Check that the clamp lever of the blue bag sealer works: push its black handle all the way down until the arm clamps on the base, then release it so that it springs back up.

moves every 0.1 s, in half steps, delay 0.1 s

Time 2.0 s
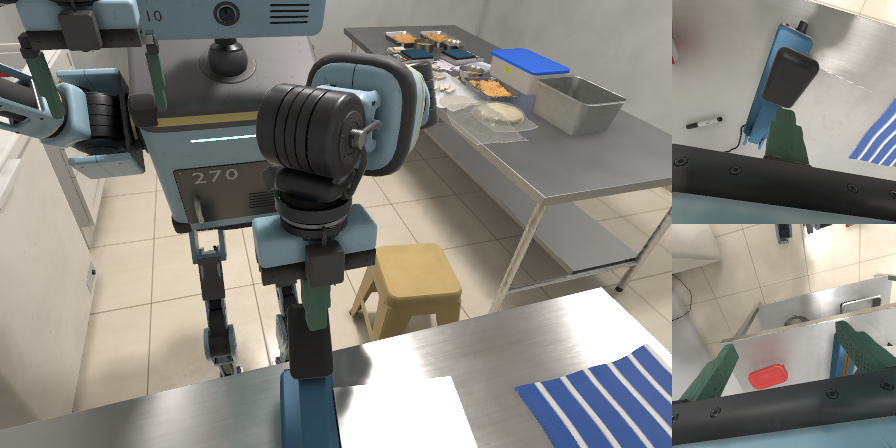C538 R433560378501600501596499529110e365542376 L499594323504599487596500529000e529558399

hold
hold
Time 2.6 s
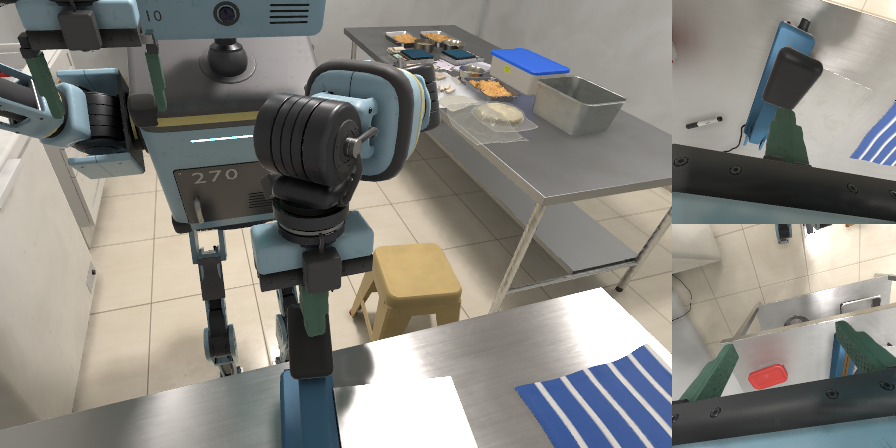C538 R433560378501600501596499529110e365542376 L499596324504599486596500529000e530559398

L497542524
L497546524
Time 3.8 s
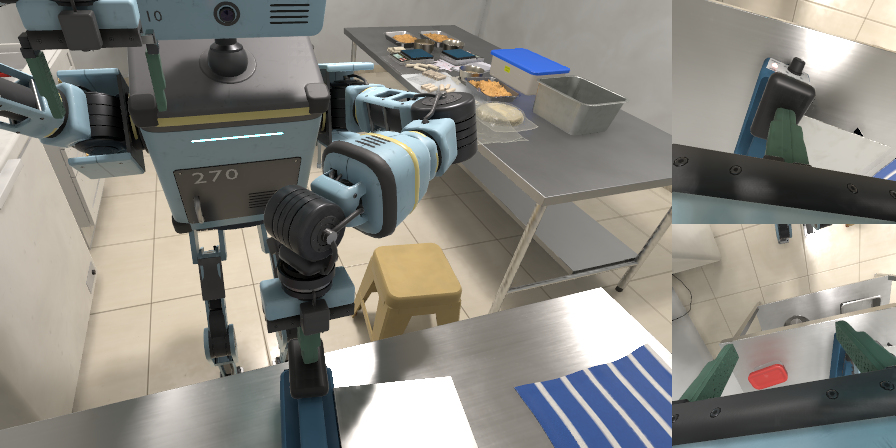C538 R433560378501600501596499529110e365542376 L498627335504599485596500529000e547570400

Le499504498
hold
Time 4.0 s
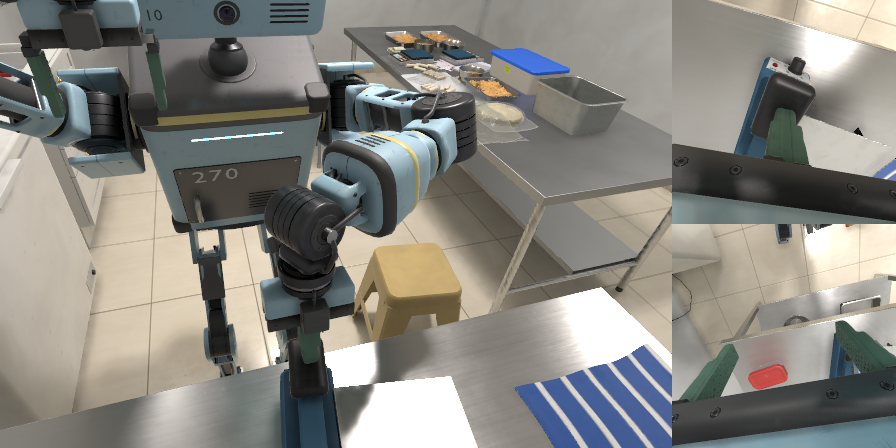C538 R433560379501600501596499529110e365542376 L498627335504599485596501529000e547570400

hold
L500500500
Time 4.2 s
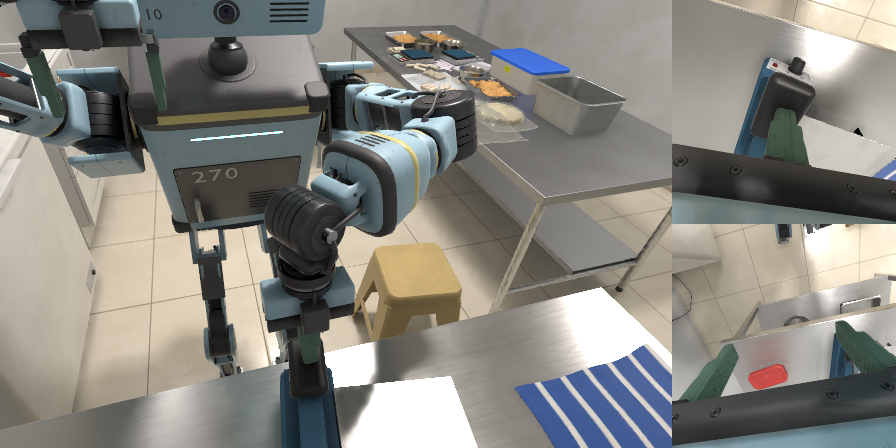C538 R433560379501600501596499529110e365542376 L498627335504599485596501529000e547570400

L501478496
L501446490
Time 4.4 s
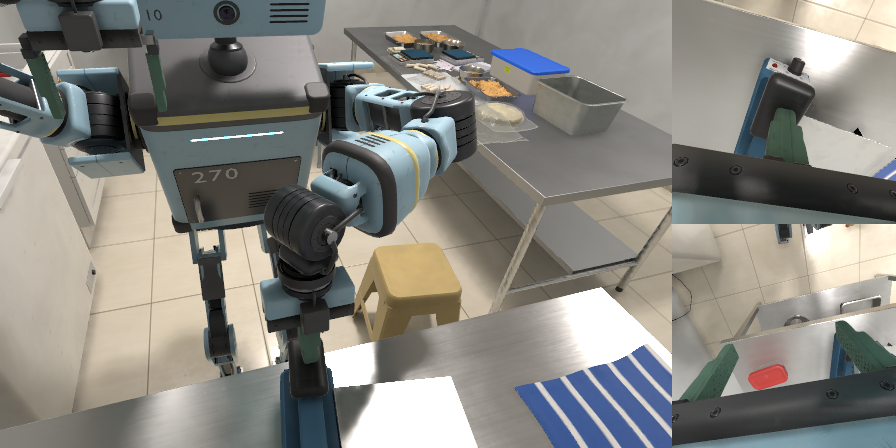C538 R433560378500600501596499529110e365542376 L498626335504599486596500529000e547570400

L503424484
L503416476e470464501
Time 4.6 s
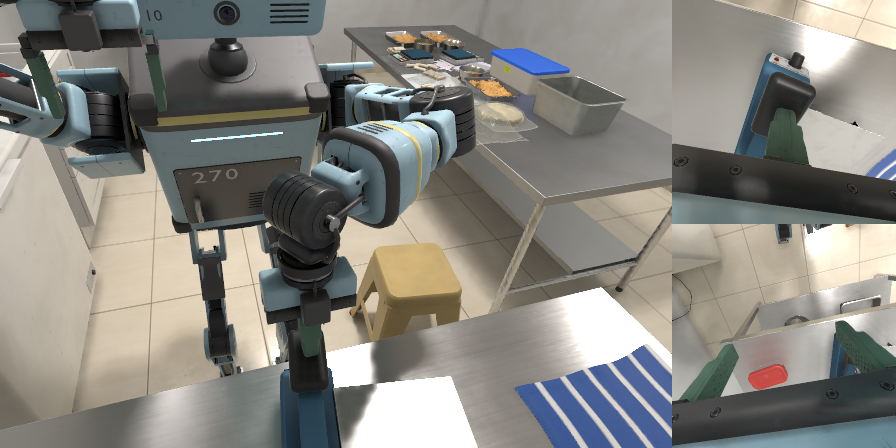C538 R433560378501600501596499529110e365542376 L498619334504599486596500529000e546568401

L504414468500500500540e459464498
L504410459500500500540e444470491
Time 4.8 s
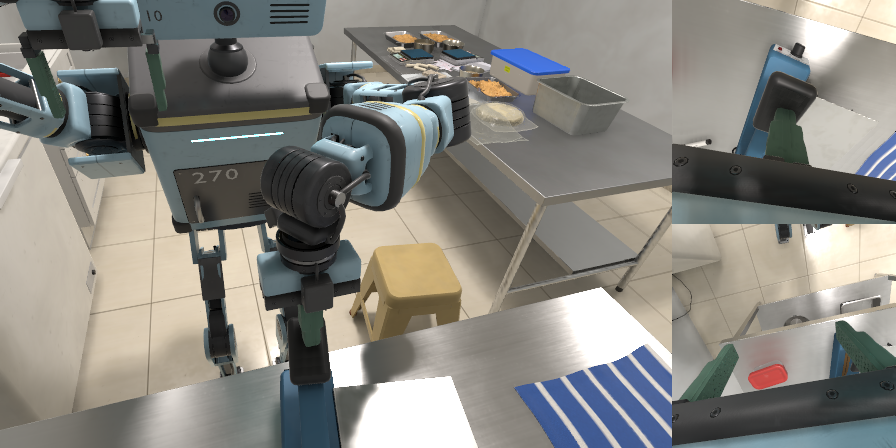C538 R433560378500600501596499529110e365542376 L498610331504599486596500529000e543564401

L509408457500500500540e435476488
L519408472500500500540e444472498
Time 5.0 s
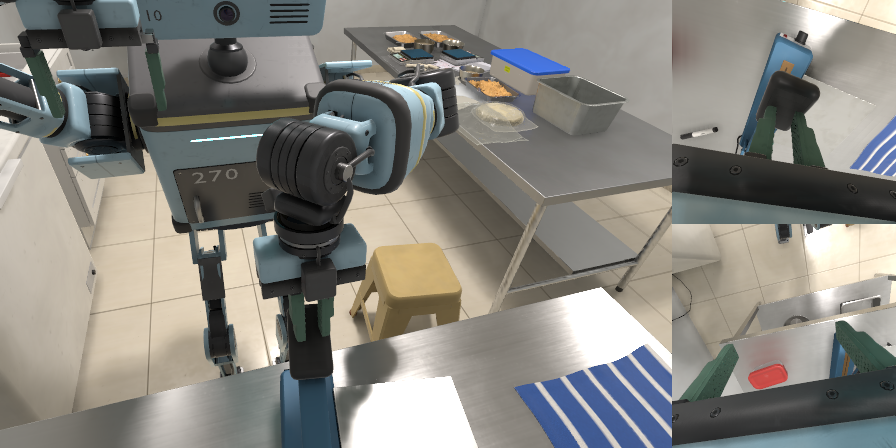C538 R433560378501600501596499529110e365542376 L499601327504599486596500529026e537561400

L525404493498500499540
L529420509498500499540
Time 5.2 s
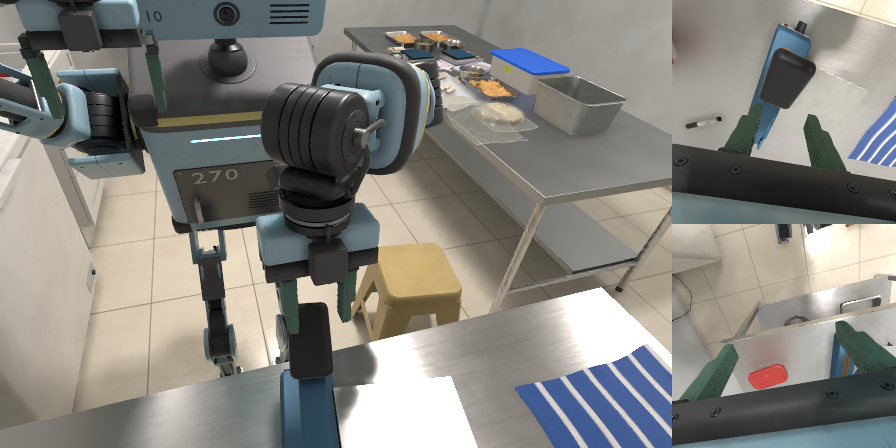C538 R433560378500600501596499529110e365542376 L501591324504599486596500529055e531558399

L526444516500500500540
L518472510500500500533
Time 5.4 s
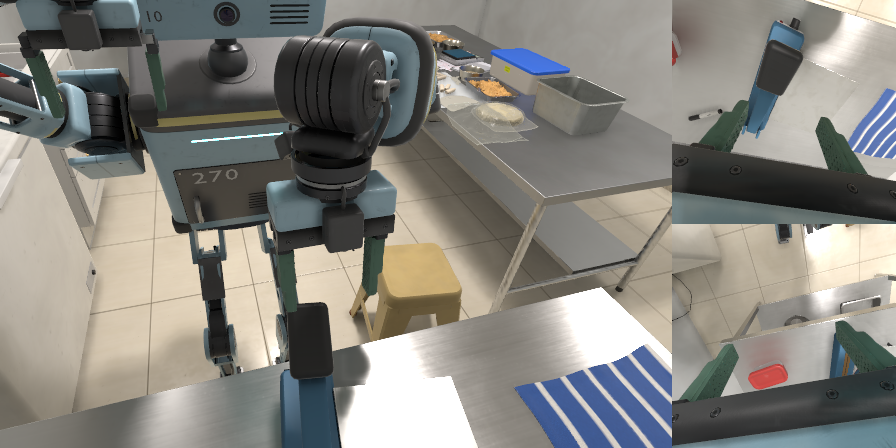C538 R433560378501600501596499529110e365542376 L504583326504599486596500529084e529555401

L506492502
hold
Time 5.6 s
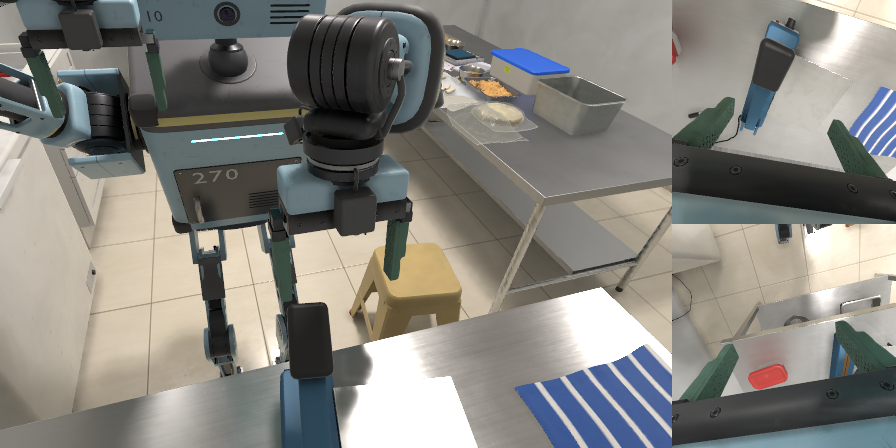C538 R433560378501600501596499529110e365542376 L505580327504599486596501529109e530553402

hold
hold
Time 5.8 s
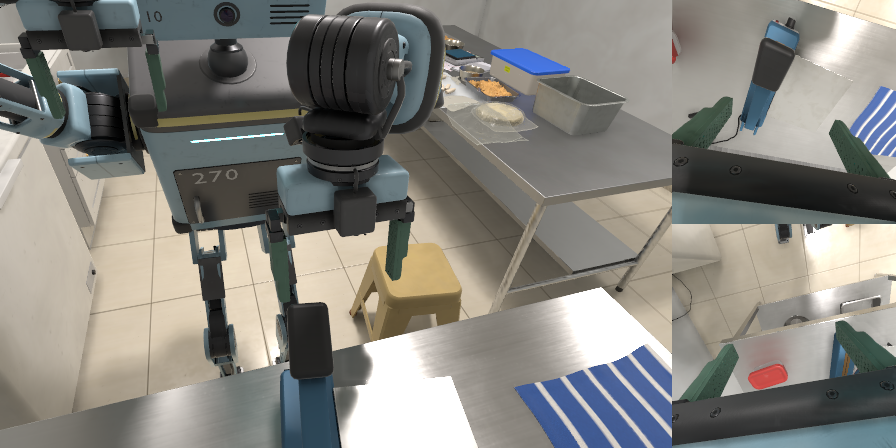C538 R433560378501600501596499529110e365542376 L505580326504599486596500529109e530553402

hold
hold
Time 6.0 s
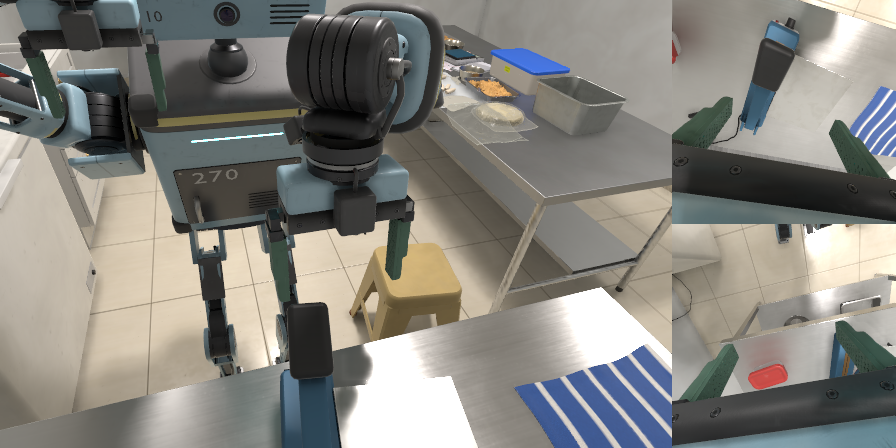C538 R433560378501600501596499529110e365542376 L505580327504599486596500529109e530553402

hold
hold
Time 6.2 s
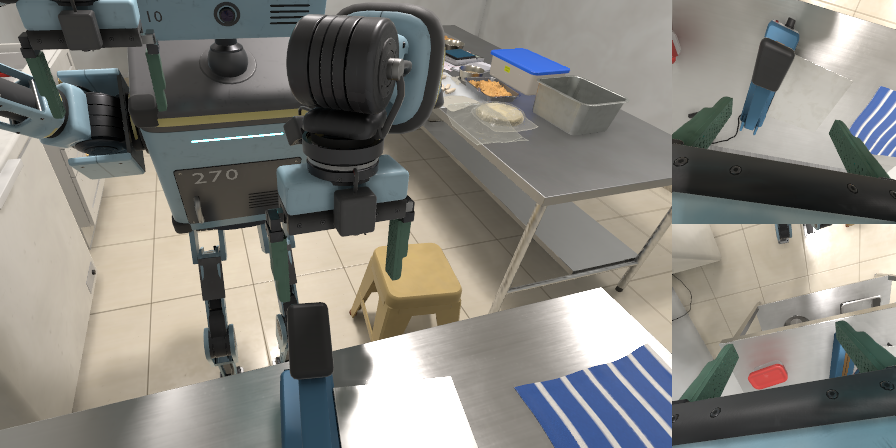C538 R433560378501600501596499529110e365542376 L505580326504599486596500529109e530553402

hold
hold
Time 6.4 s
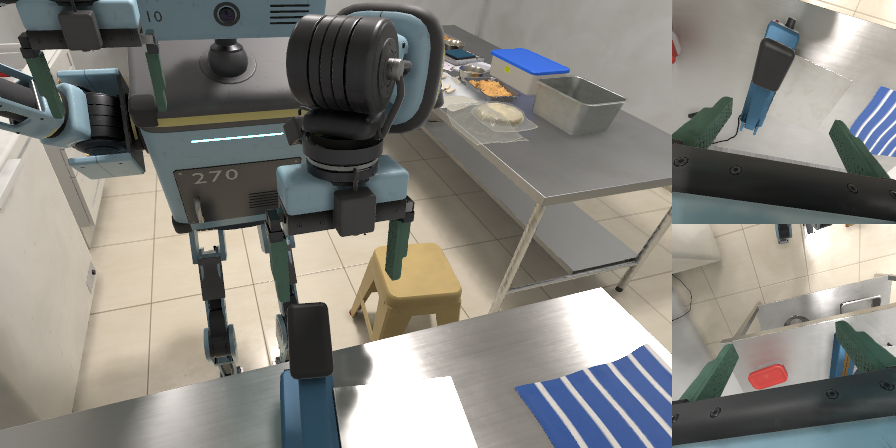C538 R433560378501600501596499529110e365542376 L505580326504599486596500529109e530553402

done
